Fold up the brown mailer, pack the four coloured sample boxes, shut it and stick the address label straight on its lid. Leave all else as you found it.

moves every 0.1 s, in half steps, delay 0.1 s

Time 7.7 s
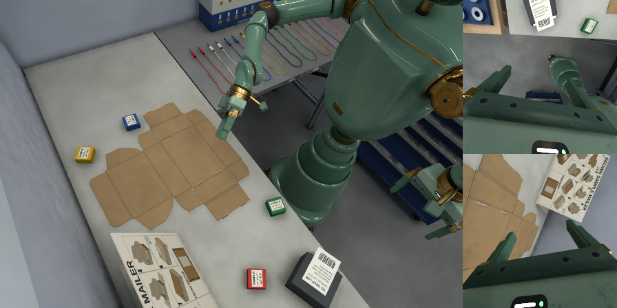C557 R505681378465556425507422438101e542646491 L615648310500600500460500592110e684577332

B529488507
B530487507
B530487508
B531487508
B531487508
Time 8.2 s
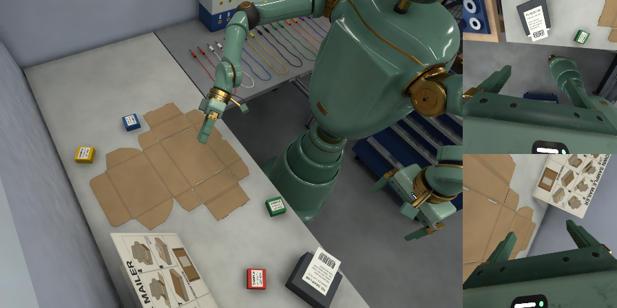C557 R490681374467556424509422438101e525646488 L603648309500600500457500590110e670577333

B531487508
B531487507
B531487507
B530487507
B529488507
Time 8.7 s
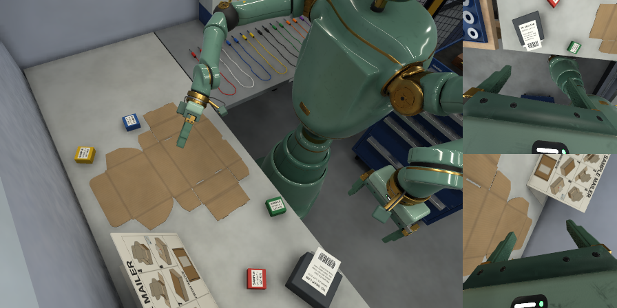C557 R475681369469556423511422438101e506646484 L589648307500600500455500589110e656577333

B528488507
B527488507
B525489507
B524490506
B522491505
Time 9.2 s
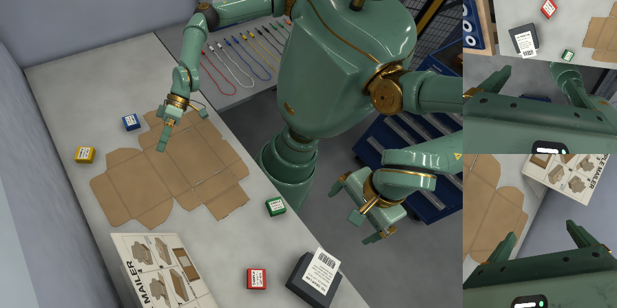C557 R462681365471556422512422439101e490646480 L577648305500600500453500588110e643577333

B520492505
B518492505
B516493504
B513494503
B511495503
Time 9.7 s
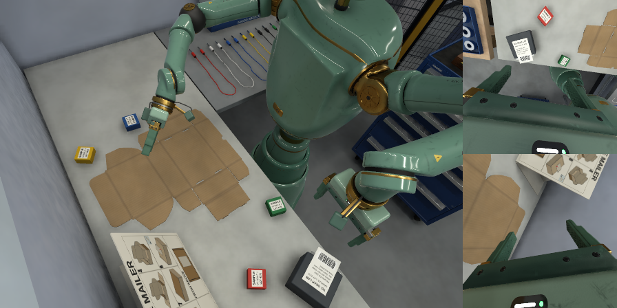C557 R453681362472556422513422439101e478646477 L570648304500600500451500587110e634577333

B508496502
B506498501
hold
hold
hold
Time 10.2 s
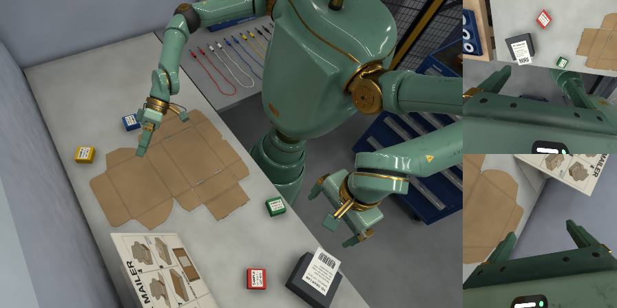C557 R449681361473556422514422439101e474646476 L566648303500600500451500587110e631577333

hold
hold
hold
hold
hold
hold
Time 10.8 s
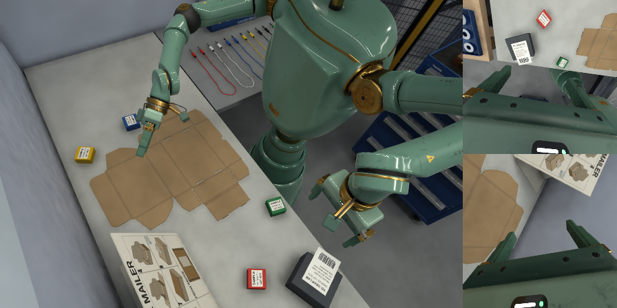C557 R450681361473556422514422439101e474646476 L566648303500600500451500587110e631577333

L504502498
L512510494502500502500
L522520488506500504500e528530486
L530530486508500506500e536544480
L532542486510502506500e540558474
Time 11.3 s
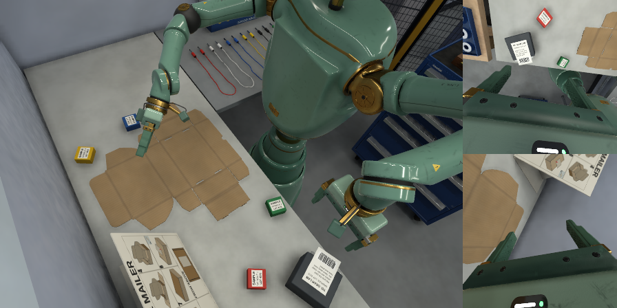C557 R450681361473556422514422439101e474646476 L569651302498600503451497587110e634579331

L530556488512504506500e542570472
L526570494514508506500e538586468
L516584502516512508500e532598466
L502594514516518508500e520610464
L484602528516524508500e502620462
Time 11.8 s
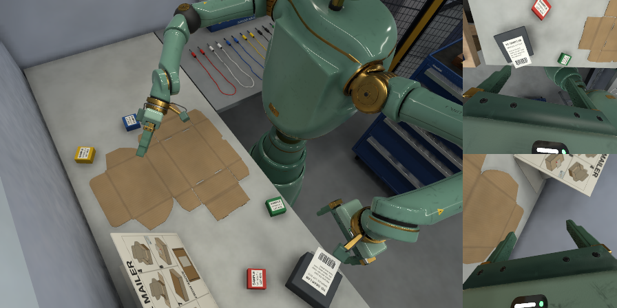C557 R450681361473556422514422439101e474646476 L575669300492598516458482589110e644599324

L462604544516530506500e482628462
L442600558514538508500e460626462
L422594570512546508500e438622468
L408582580508552508500e420612474
L396562586500556510500e400594480
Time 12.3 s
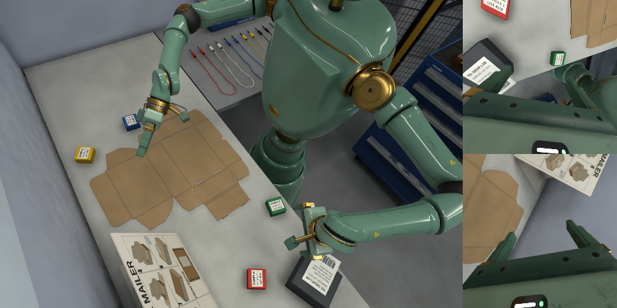C557 R450681360473556422514422439101e474646476 L561695314494595531491468594110e637632314

L394552592496558510500e388574486
L394534592490560510500e378556494
L398520590486562510500e376538500
L406508584482558510500e380522508
L416500574480554510500e388508514
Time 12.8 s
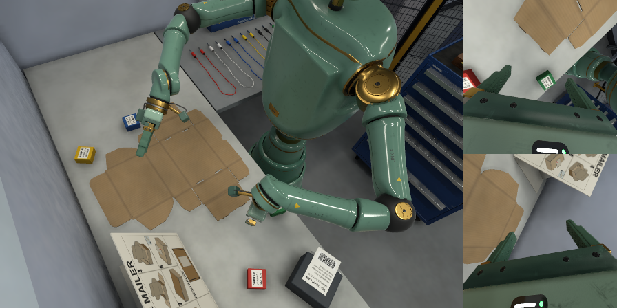C557 R449681361473556422514422439101e474646476 L533705338503597525544477587110e607650311

L426494566478548510500e396498518
L440490556478542510500e414492518
L450488546480536508500e428488518
L462488536484528506500e442488516
L472490526488520504500e460490512
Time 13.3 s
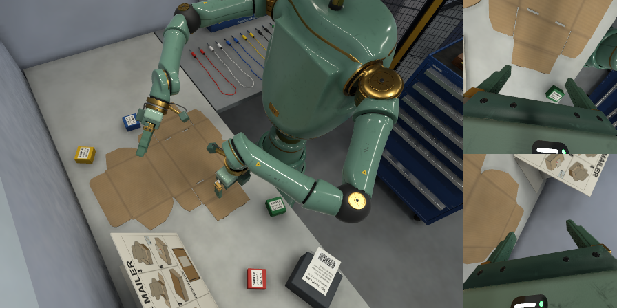C557 R450681361473556422514422439101e474646476 L516703353502600505576496565110e582650316

L486494516494512504500e478494508
L494496506
hold
L502500500500500500500
L502500500
R500500504500502500460 L500502500498500500460
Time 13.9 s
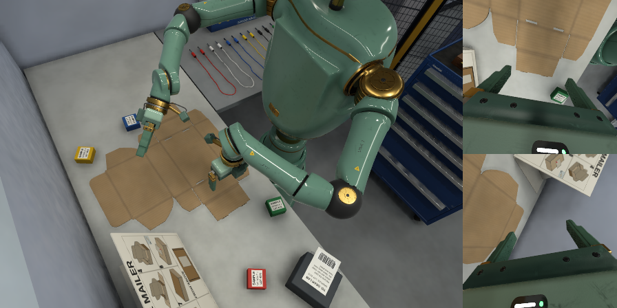C557 R450681361473556422514422439101e474646476 L513702355500600500580500559110e576648318

R502514524508510492460 L494512502500500500460
R504532550516518484460 L490524506500500500460
R506542564518524480460 L486532508500500500460
R506544568520524480460 L484534508500500500460
R506544568520524478479 L486534506500500500470
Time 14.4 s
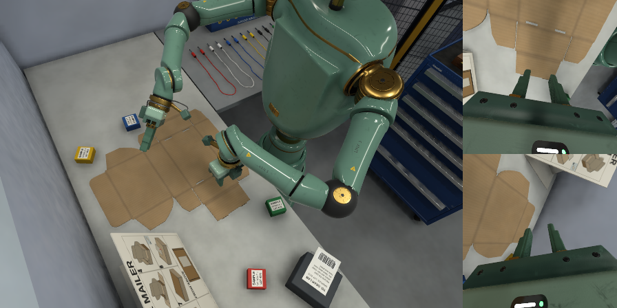C557 R450686369470565430500427432021e473646480 L511707356500600500580500559030e574651319

R506542566520524478500 L486534506
R506544566522526478500 L486534506
R506544566522526478500 L486534508
R506544568522526478500 L484534506
R506544568522524478500 L484534508
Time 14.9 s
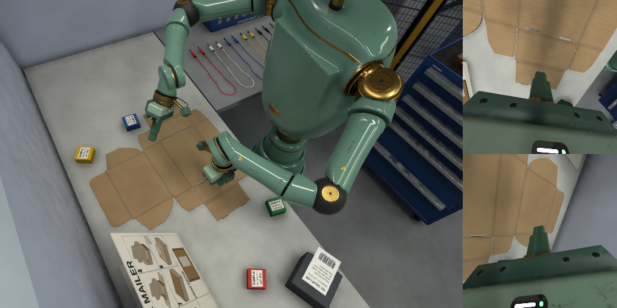C557 R451698386471582450471443423000e472646486 L507716358501600500580499559000e571656323

R506544568522526478500 L486536506
R506544568522526478500 L490536506498500502500
R506544568522524478500 L494536504
R506544568520524478500 L494536502500500502500
R506544568520526480500 L498536502
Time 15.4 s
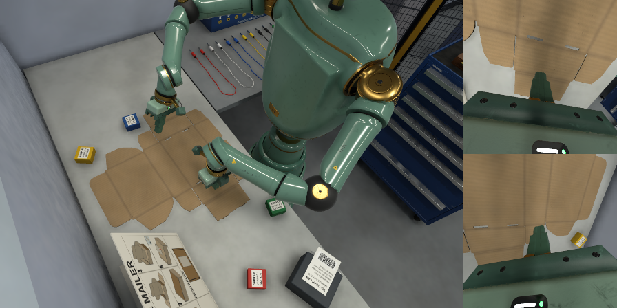C557 R453709403479594472445465424000e472646490 L504726359500600499580500559000e569662327

R506544566522526480500 L500532500
R506542566522524478500 L502530500
R506542566520524478500 L500526500
R504550556518520482500 L500514502
R504558544514516486500 L500504502
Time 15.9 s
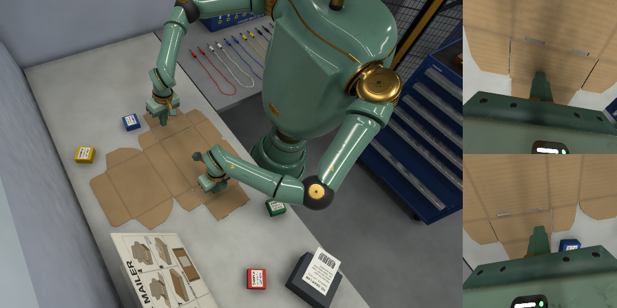C557 R454721420494600493425491435000e473648493 L504734359500600500581500559000e569666330

R504552524508510492500
R502540508e504514492
R500532502
R500524502
R500514500
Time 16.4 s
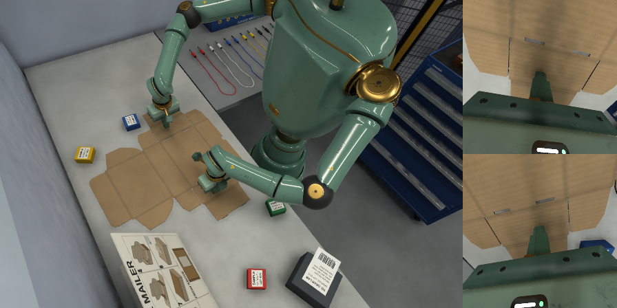C557 R454733426500600500419500441000e474652492 L503735359500600500580500559000e569667330

hold
hold
L500506500
L500508500
hold
hold
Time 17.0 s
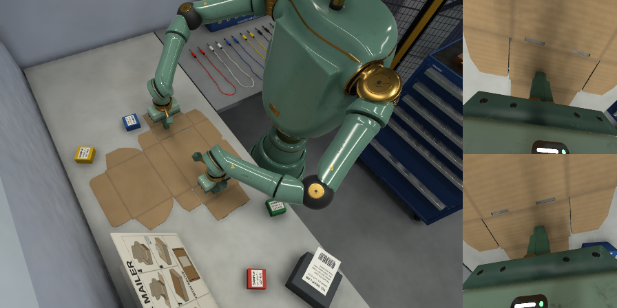C557 R454734426500600500419500441000e474653491 L504735359500600500581500559000e569667330

R500506500 L500510500
R504510498 L500510496
R520510492500506500500 L502510480500508500500
R540510484500514500500 L504510462500514500500
R554510478500518498500 L506510448500518500500
R556510478502518498500 L508510446500518500500
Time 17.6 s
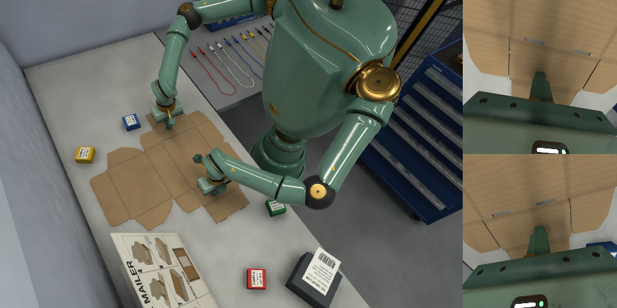C557 R458734425499600499416499446000e474653491 L504735356500600500584500554000e570666329

R540510486 L506510464
R520510494500504498500 L504510482
R508510498
hold
R502506498 L500506492
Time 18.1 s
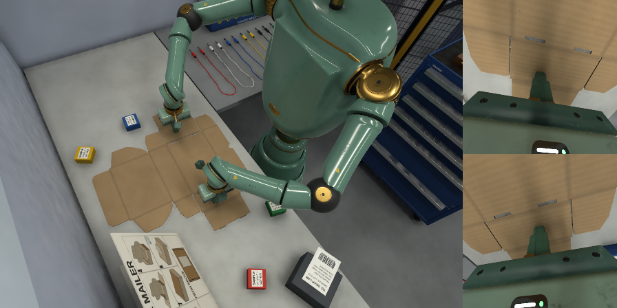C557 R464734423499600500412499452000e474654490 L504735350500600500588500548000e573666327

R482482498504498500500 L490482476496500498500
R454458498506498502500 L476458456492500496500
R422458498510498504500 L458460440490498494500
R406484502512498506500 L450484430488496494500
R408506502512498506500 L454508434488496494500
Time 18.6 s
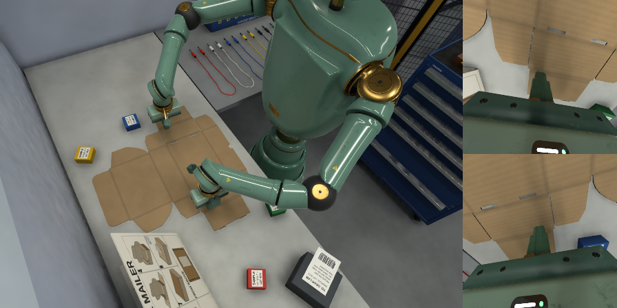C557 R453728422498600505413500451000e473650487 L498729340503600495587500549000e569662327

R424518500508498506500 L464520446490498496500
R450522500506498504500 L480524468
R476526502 L492524484496500500500
R492526502 L498524494
R498524502 L498520498
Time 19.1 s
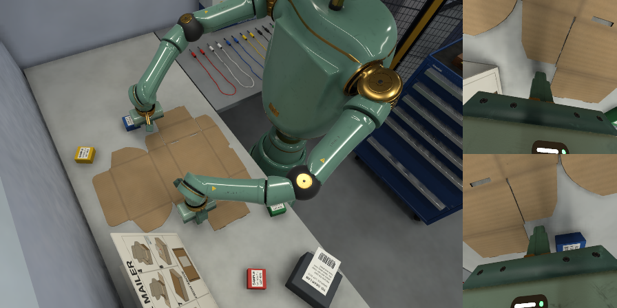C557 R439734422495599511413501450000e476653476 L492734330507599489586500550000e560662334

R500514500 L498512500
R500510500500498502500 L500510500
hold
hold
R506508490 L490508516
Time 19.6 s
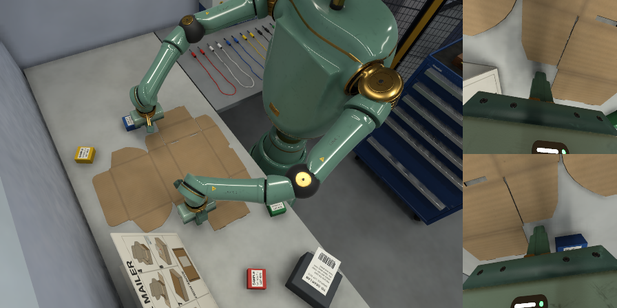C557 R439735422494599510414500449000e477655475 L492735330506599489586500550000e559662335

R514504482 L480504528
R516504476 L476504534
R512504480 L482504526
R508504488498502498500 L492504514
hold
